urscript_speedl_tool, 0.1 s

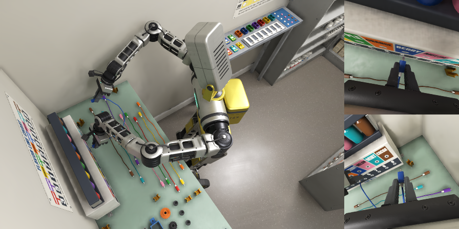R -351 1056 667, -54 75 -38, -40 17 90, 14. L -337 1130 436, -34 91 -23, -56 0 83, 14. Base. Camera 1277, 4 88 48, 100 -5 0

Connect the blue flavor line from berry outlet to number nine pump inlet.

speedl(in_tool([0.000, 0.000, 0.000, 0.00, 0.00, 0.00]), a=5) # right
rq_move(255) # right
speedl(in_tool([0.046, 0.000, 0.011, 0.03, -0.01, 0.05]), a=5) # left
rq_move(255) # left
set_base([0.000, 0.000, 0.00])
